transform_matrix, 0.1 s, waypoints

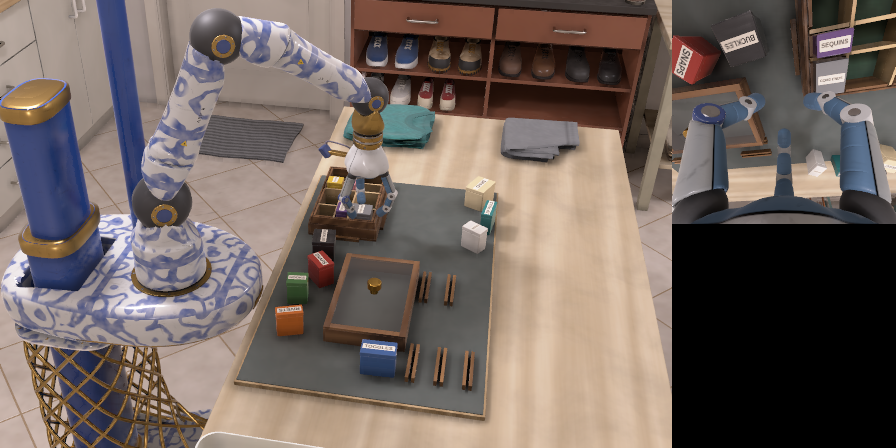R 418 205 121, -2 -1 -100, 63 78 -1, 51, tips 0 -33 147, 29 17 147, -29 17 146. Base. Camera 640 -1230 1038, -16 82 -55, 98 20 0
matrix: -0.780 0.626 -0.016 0.418 0.626 0.780 -0.006 0.205 0.008 -0.014 -1.000 0.121; gripper: 0.051; thumb: 0.000 -0.033 0.147; index: 0.029 0.017 0.147; middle: -0.029 0.017 0.146
base: 0.000 0.000 0.000

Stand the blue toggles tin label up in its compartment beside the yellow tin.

matrix: -0.679 0.734 -0.015 0.430 0.734 0.679 -0.012 0.144 0.001 -0.020 -1.000 0.121
